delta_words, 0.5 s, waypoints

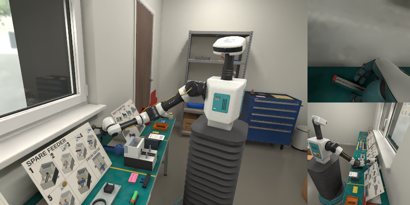R -385 651 1061, -10 96 -25, -73 10 68, 28, tips 15 25 124, 24 68 125, 6 68 125, -10 40 66, -22 39 59. Base. Camera 1424, 1 27 96, 100 -4 0

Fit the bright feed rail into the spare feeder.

R right 1 close 8t500504500i500495500m500496500r500500500l500500500 B500500500
